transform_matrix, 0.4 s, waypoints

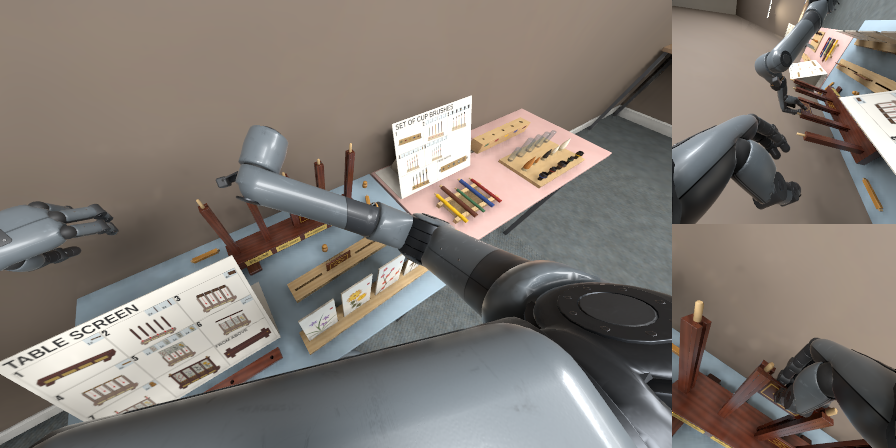R 578 96 276, 2 3 -100, 95 31 3, 0, tips 16 39 123, 24 54 125, 6 55 124, -14 42 57. L 398 353 399, 56 10 -82, -49 84 -23, 44, tips 16 -16 123, 26 -77 125, 6 -77 125, -13 -41 67. Base. Head -12 55. Camera 121 -15 722, 56 -12 -82, -21 -98 0
right matrix: -0.315 0.949 0.019 0.578 0.949 0.314 0.033 0.096 0.025 0.029 -0.999 0.276; gripper: 0.000; thumb: 0.016 0.039 0.123; index: 0.024 0.054 0.125; middle: 0.006 0.055 0.124; ring: -0.014 0.042 0.057
left matrix: -0.666 -0.493 0.560 0.398 -0.535 0.839 0.103 0.353 -0.520 -0.231 -0.822 0.399; gripper: 0.044; thumb: 0.016 -0.016 0.123; index: 0.026 -0.077 0.125; middle: 0.006 -0.077 0.125; ring: -0.013 -0.041 0.067
base: 0.000 0.000 0.000
head: -0.208 0.960

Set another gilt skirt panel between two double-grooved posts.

right matrix: -0.323 0.946 0.023 0.579 0.946 0.322 0.037 0.096 0.027 0.034 -0.999 0.167; thumb: 0.023 0.072 0.106; index: 0.022 0.033 0.115; middle: 0.006 0.041 0.116; ring: -0.013 0.042 0.057
left gripper: 0.045; thumb: 0.016 -0.017 0.123; index: 0.027 -0.077 0.125; ring: -0.013 -0.040 0.067
